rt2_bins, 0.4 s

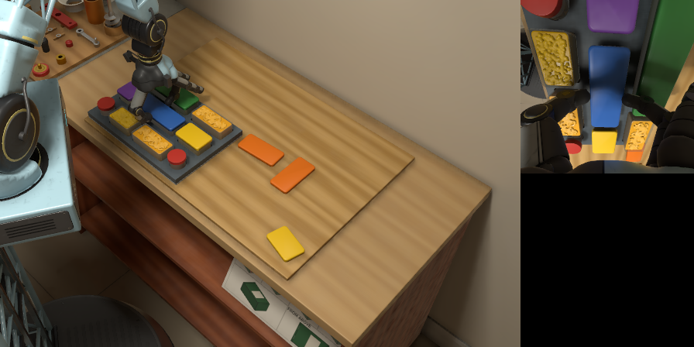R 390 413 66, 2 0 -100, 86 52 2, 51, tips 0 -41 165, 30 129 153, 0 34 161, -30 124 158. Base. Camera 280 -861 1243, 20 63 -75, 96 -28 2

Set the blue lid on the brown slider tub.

0 128 127 133 128 128 128 166 128 126 129 128 128 128 128 130 131 128 127 129 128 128 128
